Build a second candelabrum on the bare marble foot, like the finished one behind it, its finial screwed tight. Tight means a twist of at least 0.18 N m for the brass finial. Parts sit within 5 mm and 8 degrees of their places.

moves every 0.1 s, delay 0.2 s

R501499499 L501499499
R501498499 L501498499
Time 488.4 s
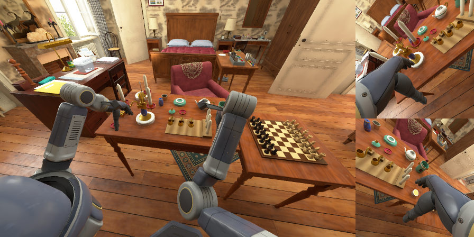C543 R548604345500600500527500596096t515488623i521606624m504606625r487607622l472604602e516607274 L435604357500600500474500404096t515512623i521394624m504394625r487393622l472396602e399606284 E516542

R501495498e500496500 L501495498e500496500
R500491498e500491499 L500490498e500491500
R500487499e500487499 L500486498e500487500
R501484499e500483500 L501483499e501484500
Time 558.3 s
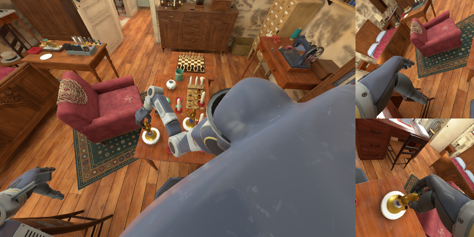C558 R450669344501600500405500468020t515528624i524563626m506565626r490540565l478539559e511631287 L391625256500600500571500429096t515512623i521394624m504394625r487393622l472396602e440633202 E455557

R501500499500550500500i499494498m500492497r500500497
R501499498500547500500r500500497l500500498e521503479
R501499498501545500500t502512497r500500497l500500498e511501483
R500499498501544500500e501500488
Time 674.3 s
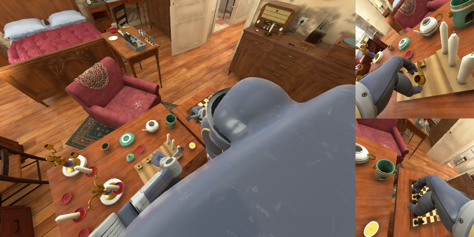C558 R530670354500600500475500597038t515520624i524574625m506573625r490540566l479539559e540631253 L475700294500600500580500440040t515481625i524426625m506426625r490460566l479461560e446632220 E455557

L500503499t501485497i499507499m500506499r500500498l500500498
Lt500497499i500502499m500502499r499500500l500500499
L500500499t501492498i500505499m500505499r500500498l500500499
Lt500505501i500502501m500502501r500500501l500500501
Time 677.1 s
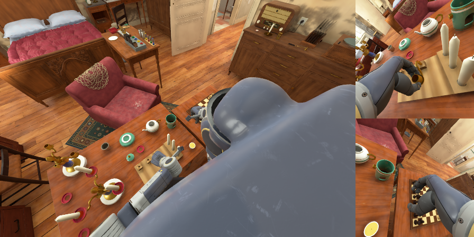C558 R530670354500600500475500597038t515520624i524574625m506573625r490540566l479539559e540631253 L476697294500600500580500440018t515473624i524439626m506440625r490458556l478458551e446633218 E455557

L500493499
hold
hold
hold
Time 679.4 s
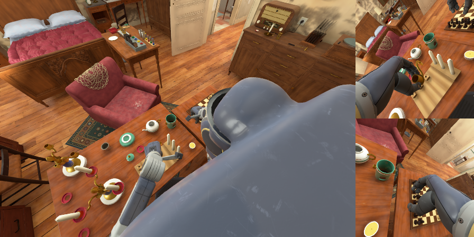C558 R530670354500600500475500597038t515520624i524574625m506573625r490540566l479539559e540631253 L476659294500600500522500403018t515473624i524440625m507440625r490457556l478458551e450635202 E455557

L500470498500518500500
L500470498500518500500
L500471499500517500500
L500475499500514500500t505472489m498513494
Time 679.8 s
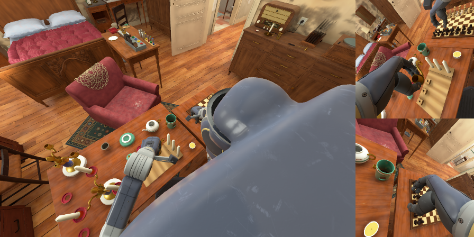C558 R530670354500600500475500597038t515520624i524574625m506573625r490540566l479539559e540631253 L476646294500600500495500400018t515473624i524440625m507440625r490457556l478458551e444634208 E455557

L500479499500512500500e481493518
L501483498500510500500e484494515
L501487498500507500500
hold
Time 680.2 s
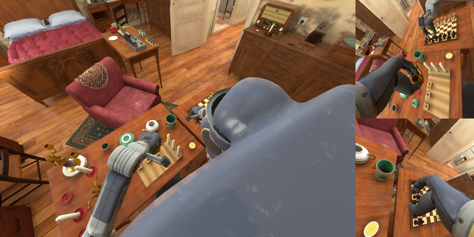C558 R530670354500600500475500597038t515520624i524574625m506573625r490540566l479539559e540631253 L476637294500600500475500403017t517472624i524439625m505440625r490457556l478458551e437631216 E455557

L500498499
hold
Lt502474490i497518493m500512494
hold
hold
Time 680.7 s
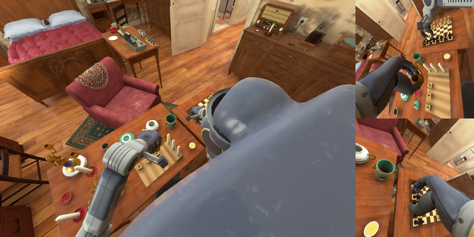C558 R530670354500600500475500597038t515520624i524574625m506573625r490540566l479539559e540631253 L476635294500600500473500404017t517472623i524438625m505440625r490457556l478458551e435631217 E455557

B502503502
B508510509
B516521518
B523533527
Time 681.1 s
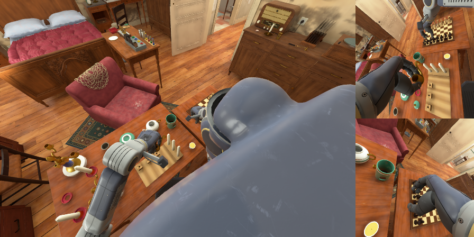C558 R529670354500600500475500597038t515520624i524574625m506573625r490540566l479539559e537631253 L475635294499600500473499404017t516472623i525439625m505440625r490457556l478458551e433631217 E455557

B528541534
R494498498 B532546538
L497499498501501499500 B534549540
Lt501474490 B533549540
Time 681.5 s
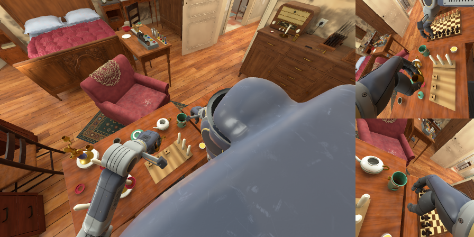C558 R529670353500600500475500597038t515520624i524574625m506573625r490540566l479539559e536631252 L475635294500600500473500404017t516472623i525439625m505440625r490457556l478458551e432631214 E455557

L504499499 B530544537
B526537531
B521529525
B514519516
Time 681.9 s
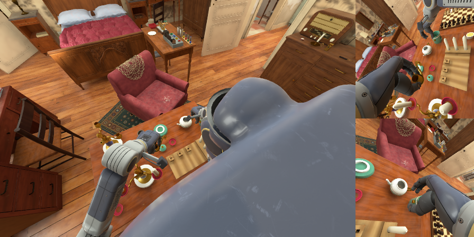C558 R531670354500600500475500597038t515520624i524574625m506573625r490540566l479539559e539631253 L476635294501600500472501404017t515472623i525439625m505440625r490457556l478458551e435631216 E455557

B506508507
hold
hold
hold
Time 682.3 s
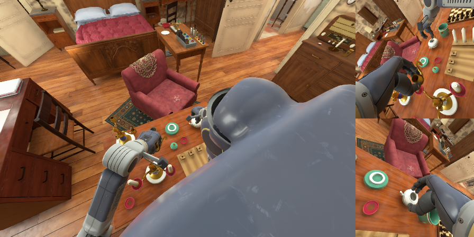C558 R532670354501600500475500597038t515520624i524574625m506573625r490540566l479539559e543631254 L477635294501600501472501404017t515472623i525439625m505440625r490457556l478458551e438631217 E455557

hold
hold
hold
L500499498500500500500
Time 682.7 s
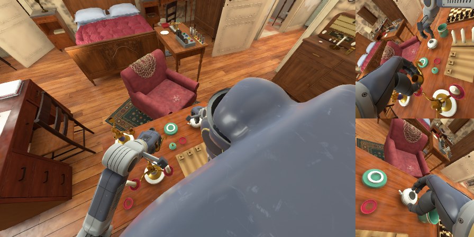C558 R530670354500600500475500597038t515520624i524574625m506573625r490540566l479539559e539631253 L475635294500600500472500404017t515472623i525439625m505440625r490457556l478458551e435631216 E455557

hold
hold
L497500499
L490502497
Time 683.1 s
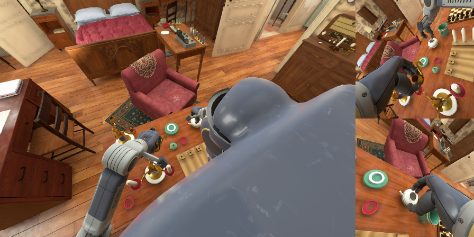C558 R530670354500600500475500597038t515520624i524574625m506573625r490540566l479539559e540631253 L476635294500600500472500404017t515472623i525439625m505440625r490457556l478458551e436631217 E455557

L484503494
L480503490
L475504484
L471505478
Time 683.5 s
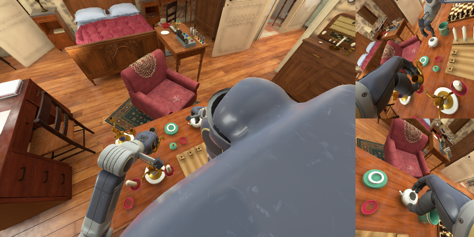C558 R530670354500600500475500597038t515520624i524574625m506573625r490540566l479539559e540631253 L471636293500600500472500404017t515472623i525439625m505440625r490457556l478458551e438632211 E455557

L467505473
L463506470
L460506469t504473491i496518493m500511495
L459506469
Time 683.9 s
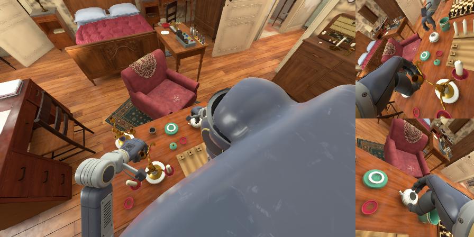C558 R530670354500600500475500597038t515520624i524574625m506573625r490540566l479539559e540631253 L457639283500600500472501404017t514472623i525439625m505440625r490457556l478458551e455635198 E455557

L458507472
L456507475
L454507479
L452508485
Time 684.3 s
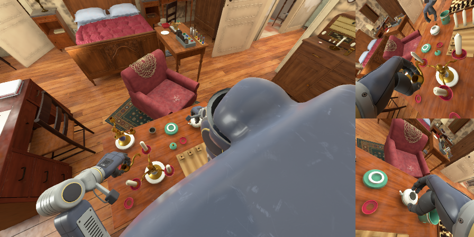C558 R530670354500600500475500597038t515520624i524574625m506573625r490540566l479539559e540631254 L438642271500600501472501404017t515472624i525440625m505440625r490457556l478458551e465634197 E455557

L451509494
L452509503
L455509515
L460509525500499501500
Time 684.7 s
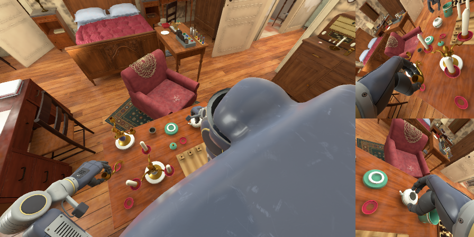C558 R530670354500600500475500597038t515520624i524574625m506573625r490540566l479539559e540631254 L417646266500600500472500404017t515472624i525440625m505440625r490457556l478458551e452635200 E455557

L466509533
L472509539e458489511
L477509543
L480510544
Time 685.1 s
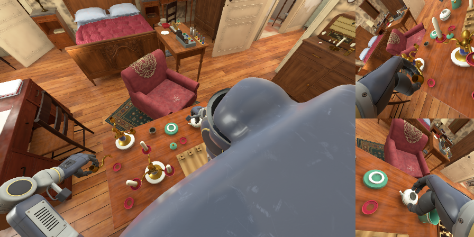C558 R530670354500600500475500597038t515520624i524574625m506573625r490540566l479539559e540631254 L400650278500600500473500404017t515472624i525440625m505440625r490457556l478458551e432631204 E455557

L485511544
L489511542
L492510536
L495510530
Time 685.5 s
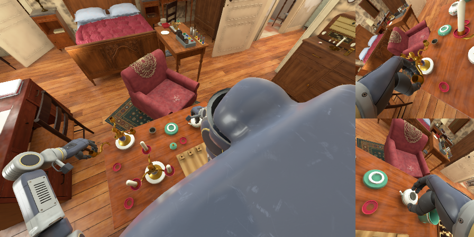C558 R530670354500600500475500597038t515520624i524574625m506573625r490540566l479539559e540631253 L391655297500600499473499404017t515472624i525440625m505440625r490457556l478458551e419624213 E455557

L498511522
L500511514
L501510506
L501508501
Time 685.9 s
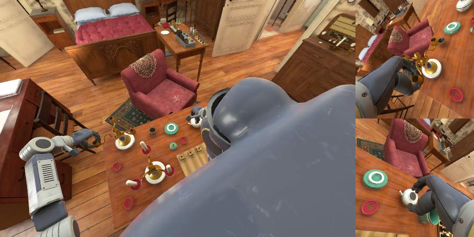C558 R530670354500600500475500597038t515520624i524574625m506573625r490540566l479539559e540631253 L388660309500600499473499404017t515472624i525440625m505440625r490457556l478458551e416621220 E455557

L501505499
Lt505473490i496518492
hold
hold
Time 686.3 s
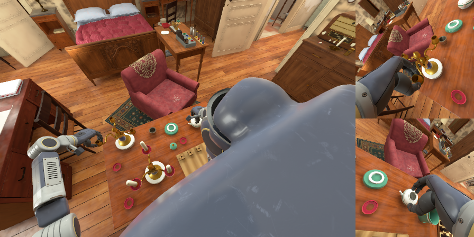C558 R530670354500600500475500597038t515520624i524574625m506573625r490540566l479539559e540631253 L388664311500600500473500404017t515472624i525440625m505440625r490457556l478458551e416621220 E455557

hold
hold
hold
L507500500498499504500
L512500501496498509500
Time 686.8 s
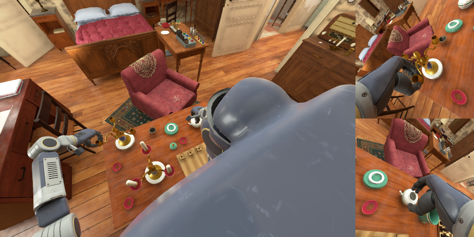C558 R530670354500600500475500597038t515520624i524574625m506573625r490540566l479539559e540631253 L388664311500600500473500404017t515472624i524440625m505440625r490457556l478458551e416621220 E455557

L513500501496498510500
L511500501497499508500
L506500501498500505500
L502502500
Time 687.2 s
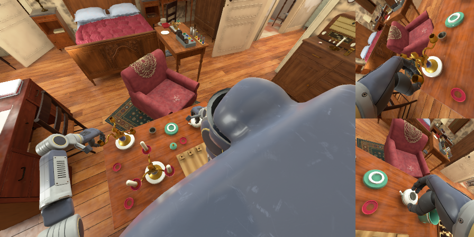C558 R530670354500600500475500597038t515520624i524574625m506573625r490540566l479539559e540631253 L391664311488599495476492403017t515472624i524440625m505440625r490457556l478458551e419623220 E455557

L500502499
L501501498
L502500499
L502500499500500499500
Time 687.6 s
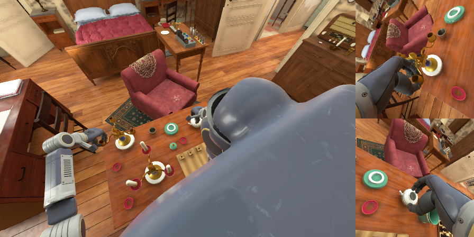C558 R530670354500600500475500597038t515520624i524574625m506573625r490540566l479539559e540631253 L392665311485599493476490404017t515472624i524440625m505440625r490457556l478458551e420623220 E455557

L499502498501500496500
L494504497502500492500t503472490i496519492m500510496
L491507496503500490500
L491507496504501489500
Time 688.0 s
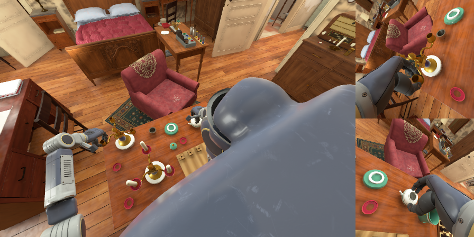C558 R530670354500600500475500597038t515520624i524574625m506573625r490540566l479539559e540631253 L392666311489599494475492403017t516473624i524440625m505440625r490457556l478458551e419623220 E455557

L494503497503500493500
hold
L501499498
L501499498500500500500
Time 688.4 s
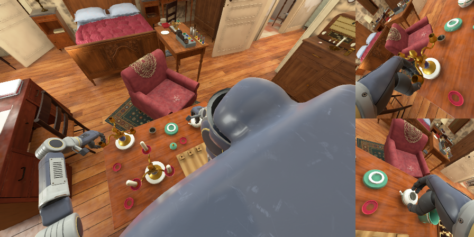C558 R530670354500600500475500597038t515520624i524574625m506573625r490540566l479539559e541631253 L390669310502600498475499403018t515472624i523439625m505440625r490457556l478458551e418622220 E455557

hold
L500499499
hold
hold
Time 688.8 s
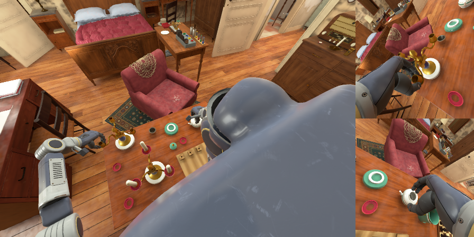C558 R530670354500600500475500597038t515520624i524574625m506573625r490540566l479539559e540631253 L389669310502600498475499403018t515472624i523439625m505440625r490457556l478458551e417622220 E455557

L501503499
L501508499
L501508499
L501506499
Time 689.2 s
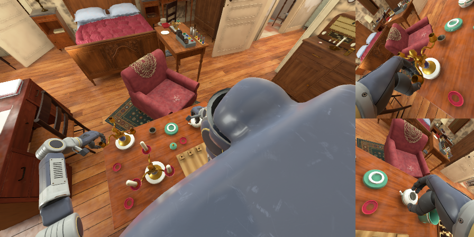C558 R530670354500600500475500597038t515520624i524574625m506573625r490540566l479539559e540631253 L389671310502600498475499403018t515472624i523439625m505440625r490457556l478458551e418622221 E455557

Lt503473490i498519492
hold
hold
hold
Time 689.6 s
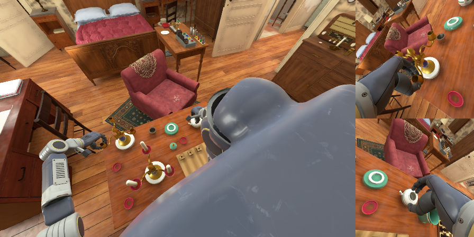C558 R530670354500600500475500597038t515520624i524574625m506573625r490540566l479539559e540631253 L390672310502600498475499403017t515472624i524440625m505440625r490457556l478458551e418622221 E455557

hold
Lt501486496i498510497m500505498
Lt501500500i499500500m500501500
L500498499t500501500i500499500m500499500
Lt500502500i500497500m500497500
Lt500503500i500497500m500496500
Lt500507500i500491500m500490500r500501502l500501501
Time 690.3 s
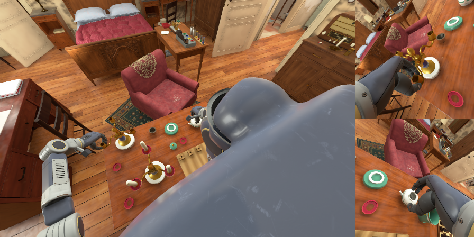C558 R530670354500600500475500597038t515520624i524574625m506573625r490540566l479539559e540631253 L389672310502600498475499403022t515475624i524438626m505438626r490457556l478458551e418622221 E455557

Lt500508500i500490500m500490500r500504504l501503503
Lt500504500m501493500r500501505l500501504
Lt500499500r500501503l500501503
Lt500499500i499498500m501498500r500499504l500499504
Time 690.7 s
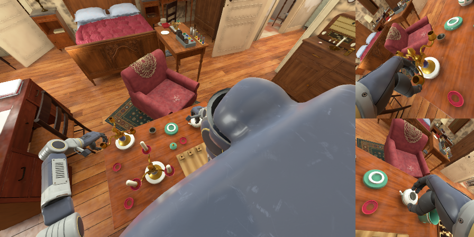C558 R530670354500600500475500597038t515520624i524574625m506573625r490540566l479539559e540631253 L389672311502600498475499403039t515482624i524428626m505428626r490460559l478460553e418622221 E455557

L501494499t500508500i499490499m500490499l501501504
L501486498t500516500i500484499m500483499r500499503l501501504
L504481497501500501500i500486500m500486500r500500502
L510480497t500508500m500492500
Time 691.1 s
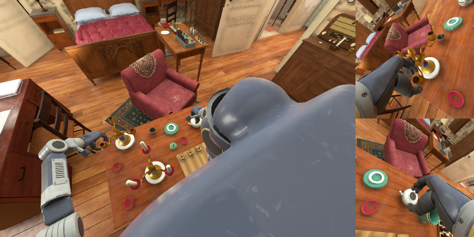C558 R530670354500600500475500597038t515520624i524574625m506573625r490540566l479539559e540631253 L390670310502600498475499403050t515486624i524421625m506421625r490459563l478461558e418622221 E455557

L519487493r500501501
L526495488500499500500r500501501e514511485
L527504482501498501500e520514480
L523511477t500497500i500502500m500503500
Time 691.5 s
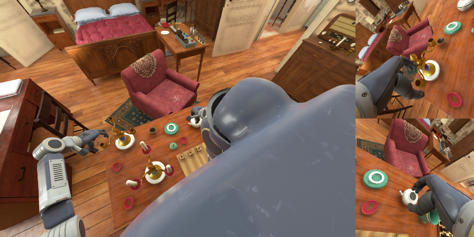C558 R530670354500600500475500597038t515520624i524574625m506573625r490540566l479539559e540631253 L395664308501600499475499403072t515497624i524410626m506410625r490459565l479461559e422625216 E455557

L514520474500499500500t500488500i500510500m500511500
L504529472t500488500i500511500m500512500
L496536473500499500500t500489500i500511500m500512500
L491541475500498500500t500499500i500501500m500501500
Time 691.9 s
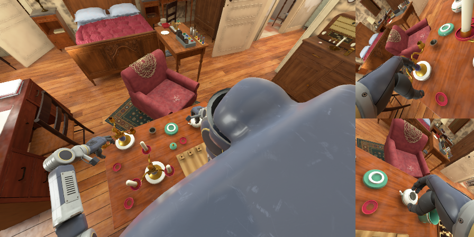C558 R530670354500600500475500597038t515520624i524574625m506573625r490540566l479539559e540631253 L403671299500600500477500403059t515490624i524416626m506417625r490460566l479461559e433631207 E455557

L489545480500498500500t501490499i500505499m500505499r500500499l500499499
L490546485500498500500t500497500i500505500m500503500r500500501l500499500
L493542490t500497500r500500501
L496538493500499501500t500492499i500504500m500504500r500500499l501500500
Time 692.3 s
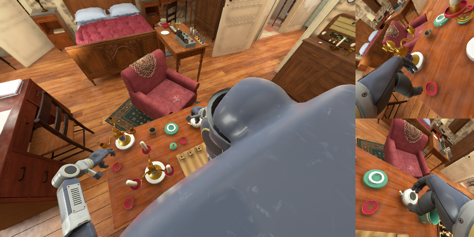C558 R530670354500600500475500597038t515520624i524574625m506573625r490540566l479539559e540631253 L399690289500600500480500402042t515481624i524423625m506424625r490460565l479461559e438633204 E455557

L498531496500499501500t500499500i500501500m500501500r499500500l500501500
L499524498500499500500t500501500r500500501
L499518499i500499500r500500501
L500513499
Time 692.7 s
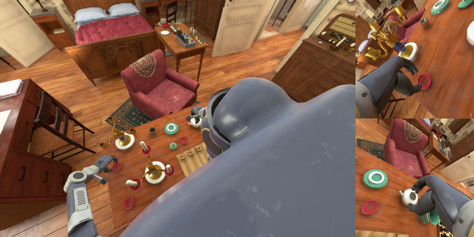C558 R530670354500600500475500597038t515520624i524574625m506573625r490540566l479539559e540631253 L398706286500600500481500402034t515477624i524428625m506428625r490460566l479461559e436632206 E455557

L500506499
L500501499
hold
hold
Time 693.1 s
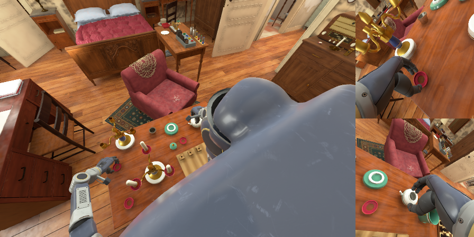C558 R530670354500600500475500597038t515520624i524574625m506573625r490540566l479539559e540631253 L397711286500600500482500402037t515479624i524427625m506427625r490460566l478461559e435632207 E455557

hold
L502505501t500507500i500493500m500493500
L502511502t500516500i500485500m500484500
L501512501500500501500t500516500i500485500m500484500
L500510500t500501500i500499500m500499500
L501507499t500497500i500503500m500503500
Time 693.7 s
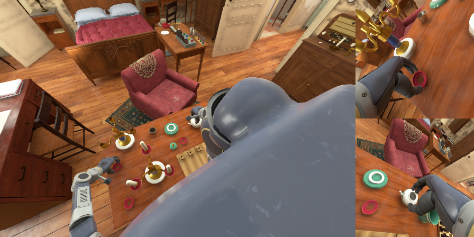C558 R530670354500600500475500597038t515520624i524574625m506573625r490540566l479539559e540631253 L397714287500600500482500402058t515490624i524416626m506416625r490460566l478461559e434632208 E455557

L501505499
hold
hold
hold
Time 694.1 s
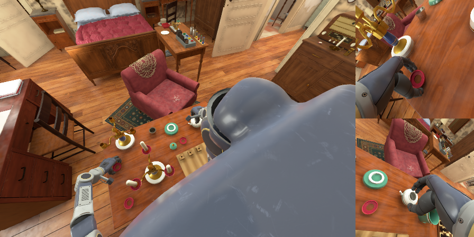C558 R530670354500600500475500597038t515520624i524574625m506573625r490540566l479539559e540631253 L398717287500600500482500402058t515489624i524416626m506416625r490460566l478461559e433631209 E455557

Lt500495500i500505500m500505500
hold
Li500505500m500505500
Lt500499500i500501500m500501500
Lt500493499i500503499m500503499r500500499
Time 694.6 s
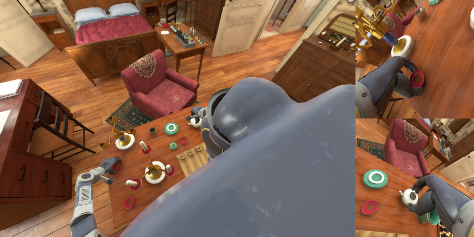C558 R530670354500600500475500597038t515520624i524574625m506573625r490540566l479539559e540631253 L398717287499600500482500402051t515487624i524420626m506420625r490460566l478461559e433631209 E455557

Lt501486498i499506499m500506498r500500497l501499497
Lt501482497i499508499m500508498
Lt501483498r500500497
Lt501482497i499510499m500509498r500500497l501499498
Lr500500497l501499498
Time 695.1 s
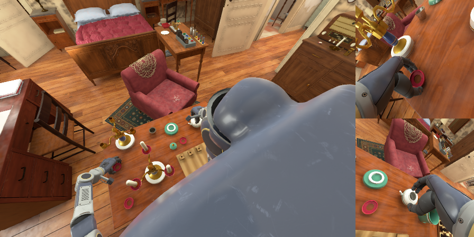C558 R530670354500600500475500597038t515520624i524574625m506573625r490540566l479539559e540631253 L398717287499600500482500402049t515485624i524421625m506421625r490460563l479460557e433631209 E455557

Lr500500497l500500498
Lr500500497l500500498
hold
L500496499r500499497l500499498
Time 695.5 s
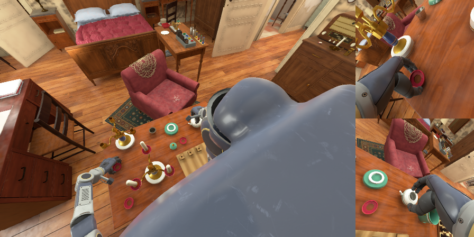C558 R530670354500600500475500597038t515520624i524574625m506573625r490540566l479539559e540631253 L398717287499600500482500402049t515485624i524421625m506421625r490460560l479460554e433631209 E455557

L500490499
L501482499500498500500
L501474500500496500500r500499499l500499499
L501466500500494499500
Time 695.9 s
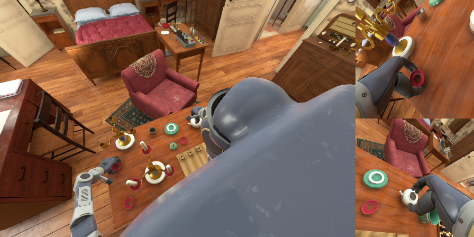C558 R530670354500600500475500597038t515520624i524574625m506573625r490540566l479539559e540631253 L398713287499600500483500401049t515485624i524421625m506421625r490459557l478459552e435632207 E455557

L500459501500492499500
L499453502500491500500r499499499
L499450503500490500500
L499448504500490500500
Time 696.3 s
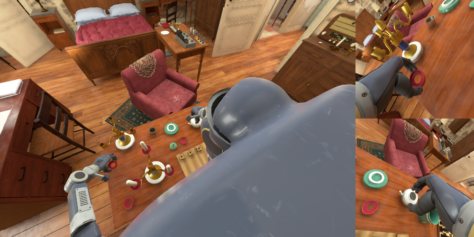C558 R530670354500600500475500597038t515520624i524574625m506573625r490540566l479539559e540631253 L397695288500600500494500400049t515485624i524421625m506421625r490458556l478458551e442634204 E455557

L498448507500490500500
L496450511500490500500
L494453515500490499500e478495508
L493460521500491499500
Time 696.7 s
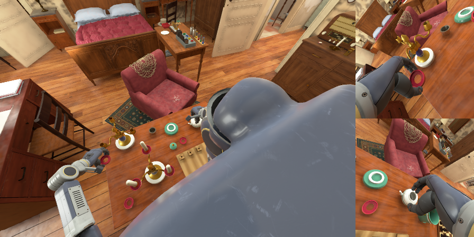C558 R530670354500600500475500597038t515520624i524574625m506573625r490540566l479539559e540631253 L396673291499600500510500401049t515485624i524421625m506421625r490458556l478458551e442634204 E455557

L491471525500492500500
L491485527500493500500
L491497528500493500500
L492506523500494500500
